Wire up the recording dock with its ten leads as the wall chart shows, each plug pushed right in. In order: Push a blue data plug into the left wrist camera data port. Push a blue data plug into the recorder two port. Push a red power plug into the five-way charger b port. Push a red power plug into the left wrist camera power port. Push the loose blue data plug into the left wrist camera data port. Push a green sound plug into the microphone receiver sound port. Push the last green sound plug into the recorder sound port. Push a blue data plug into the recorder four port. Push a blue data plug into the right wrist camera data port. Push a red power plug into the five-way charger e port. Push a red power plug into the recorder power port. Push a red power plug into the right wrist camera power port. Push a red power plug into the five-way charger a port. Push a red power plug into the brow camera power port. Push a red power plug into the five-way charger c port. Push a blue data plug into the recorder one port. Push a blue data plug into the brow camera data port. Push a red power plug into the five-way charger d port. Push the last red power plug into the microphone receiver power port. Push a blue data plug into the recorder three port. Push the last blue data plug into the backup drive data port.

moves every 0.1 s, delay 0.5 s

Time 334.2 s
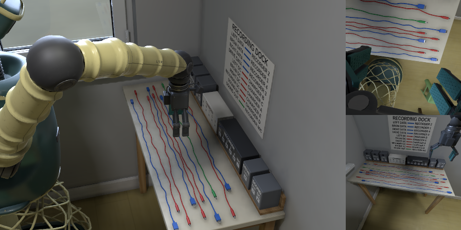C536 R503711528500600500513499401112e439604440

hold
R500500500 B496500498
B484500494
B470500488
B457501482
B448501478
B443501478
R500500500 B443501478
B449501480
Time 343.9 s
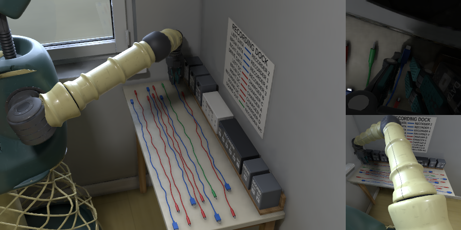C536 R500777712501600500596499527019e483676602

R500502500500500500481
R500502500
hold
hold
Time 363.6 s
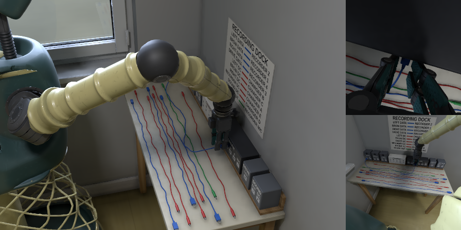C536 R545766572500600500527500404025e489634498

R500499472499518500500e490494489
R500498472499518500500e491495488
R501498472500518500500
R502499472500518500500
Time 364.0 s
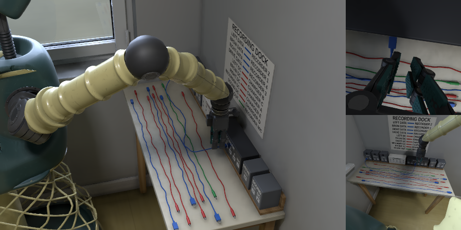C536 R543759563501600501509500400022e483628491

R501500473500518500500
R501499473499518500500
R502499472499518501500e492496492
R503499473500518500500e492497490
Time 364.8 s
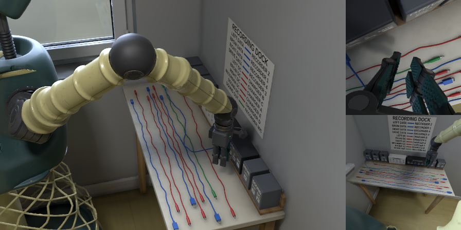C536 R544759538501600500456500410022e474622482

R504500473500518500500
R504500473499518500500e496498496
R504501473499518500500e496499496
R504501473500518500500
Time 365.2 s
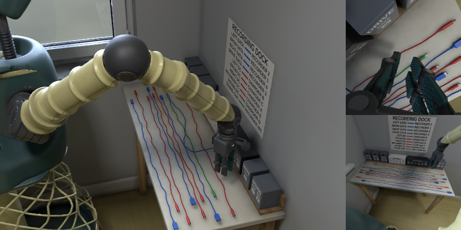C536 R545759526500600500434500425022e471621478

R504503473500518500500
R504508475500517500500
R503515477499515500500
R502522484499511500500e510510500
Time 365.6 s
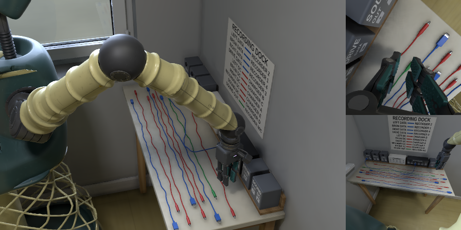C536 R547759515500600500416500446022e469620476

R501526491500506500500e513513500
R500523496e512511502
R500515499e508507503
R499508501e505504502
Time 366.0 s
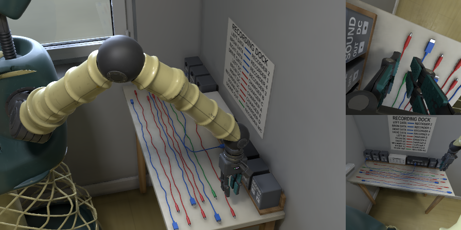C536 R549762503500600501405500470022e468620474

R499504501e503502501
R500502501e501501501
Re500501500
hold
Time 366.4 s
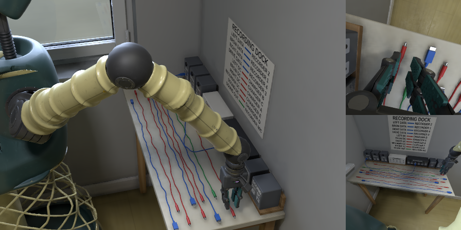C536 R550772499500600501403500478022e473625475

hold
hold
R503506501499501500495
R505512502499502500500
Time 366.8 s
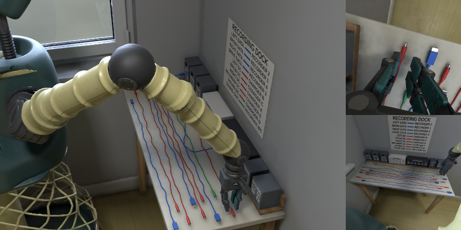C536 R550774500500600500403500477022e474626475

R504514502
R501513500
R500508500e504506497
R500505500
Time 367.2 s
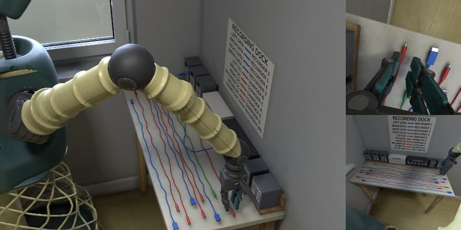C536 R550774500500600500403500478022e474626475

R500502500
hold
hold
R500502500500500500492
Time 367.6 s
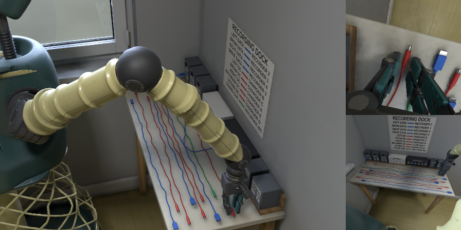C536 R551780500500600499402500479020e478629478

R500502500500500500492
R500501501499500499490
hold
R500501501500500500500
hold
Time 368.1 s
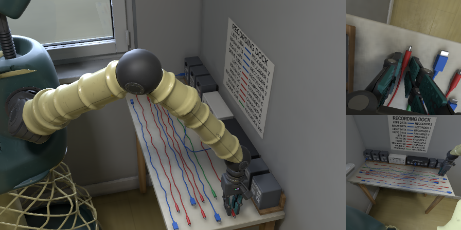C536 R551780500500600500402500479017e479631477

R500501500
hold
hold
R500491500500499500500
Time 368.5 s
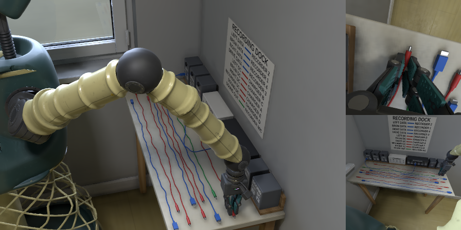C536 R551780500501600499402500479008e479630477

R500479501500498500500
R500464502500492500500
R498456504499487500500e477482488
R496461514499484500500
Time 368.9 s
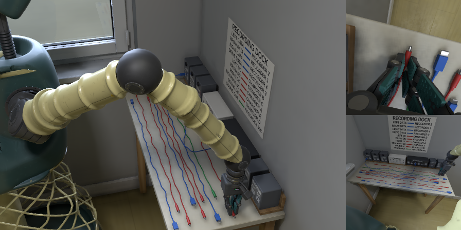C536 R551780500500600500402500479008e479631477

R493472527500482500500
R491485541500482501500e498491510
R488495549500484501500e505495517
R487500552500484500500e507496521
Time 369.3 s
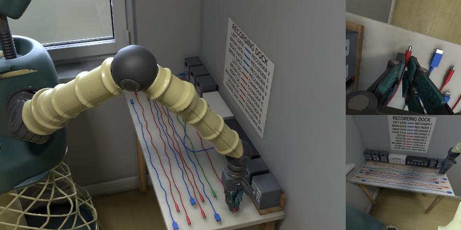C536 R551772500500600500404500474008e474626475

R486501553500484500500e508497521
R486500553501484500500e508498521
R486500553501484500500e508499522
R486500553501484500500e509500523
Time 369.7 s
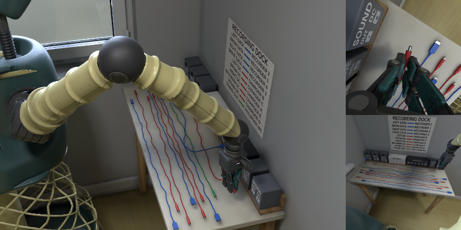C536 R549760511500600500413500450008e469620475

R487499552501484500500e509500524
R487500552501485501500e510501525
R487500553500485501500e510502526
R487500552500484500500e509503527
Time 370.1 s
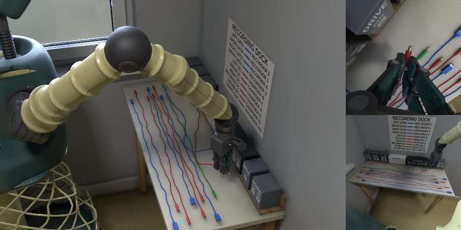C536 R543760533501600499428500431008e472618485

R486500551501484500500e508503526
R486500552501484500500e509504527
R487500552501484500500e509505528
R487500552501484500500e508506529
